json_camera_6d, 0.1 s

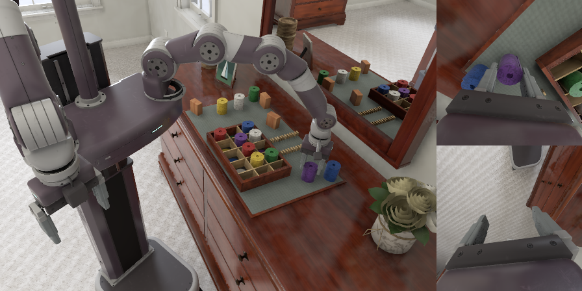R -266 138 622, -2 76 65, 65 -49 58, 94. L 331 78 1161, -1 76 65, -90 -30 33, 49. Base. Camera 877, 2 -76 -65
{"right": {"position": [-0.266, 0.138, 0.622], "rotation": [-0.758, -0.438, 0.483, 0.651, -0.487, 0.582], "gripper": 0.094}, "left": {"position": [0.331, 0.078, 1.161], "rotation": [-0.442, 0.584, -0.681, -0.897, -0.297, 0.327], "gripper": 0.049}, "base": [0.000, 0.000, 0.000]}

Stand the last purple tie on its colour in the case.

{"right": {"position": [-0.266, 0.138, 0.622], "rotation": [-0.758, -0.437, 0.483, 0.651, -0.488, 0.581], "gripper": 0.094}, "left": {"position": [0.331, 0.069, 1.152], "rotation": [-0.442, 0.584, -0.681, -0.897, -0.296, 0.327], "gripper": 0.043}, "base": [0.000, 0.000, 0.000]}
